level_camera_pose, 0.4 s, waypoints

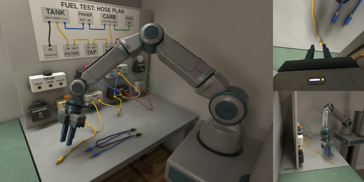R -267 440 532, -21 92 -32, 85 1 -53, 28. Camera 509, 2 37 93, 100 -4 0
R433610383479592468585501447028

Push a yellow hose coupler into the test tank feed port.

R431623375486593466593501463028
